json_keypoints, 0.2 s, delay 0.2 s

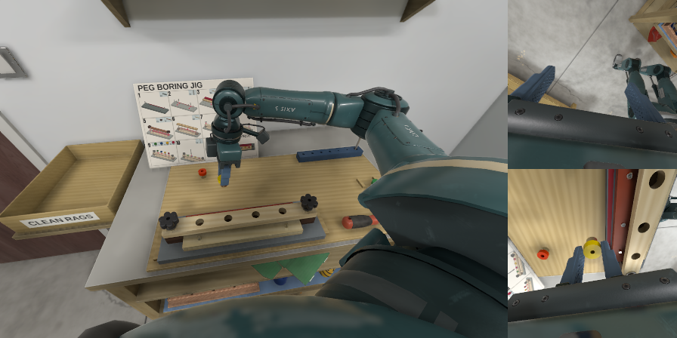R 447 -202 134, 6 15 -99, -95 32 -1, 27. L 271 513 289, 0 0 -100, 0 -100 0, 110. Base. Head -36 42. Camera 97 -49 496, 60 -44 -67, -59 -81 0
{"right": {"points": [440.4, -220.6, 252.4, 469.7, -209.7, 134.2, 425.2, -194.9, 133.8]}, "left": {"points": [271.1, 513.5, 408.9, 271.1, 448.4, 288.9, 271.1, 578.4, 288.8]}, "base": [0.0, 0.0, 0.000], "head": [-0.626, 0.731]}

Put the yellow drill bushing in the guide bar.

{"right": {"points": [362.1, -240.3, 249.6, 368.3, -219.3, 131.2, 348.3, -222.6, 131.3]}, "left": {"points": [271.1, 513.6, 408.8, 271.1, 448.6, 288.8, 271.1, 578.6, 288.8]}, "base": [-0.2, -0.1, 0.000]}
